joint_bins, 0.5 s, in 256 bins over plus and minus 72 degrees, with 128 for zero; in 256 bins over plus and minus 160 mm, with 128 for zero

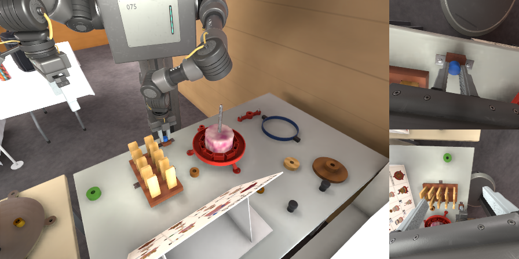R joints 135 36 -127 119 -67 27 -135, 459 -280 380, 0 0 -100, -84 -54 0, 110. L joints 78 -12 -120 103 -66 -18 -141, 316 -29 36, 0 0 -100, -26 97 0, 22. Torso joints 786. Base. Camera 1011 -44 669, -74 16 -65, 24 97 -3

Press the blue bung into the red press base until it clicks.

128 128 128 128 128 128 128 255 135 129 133 138 124 131 135 0 128 128 128 128
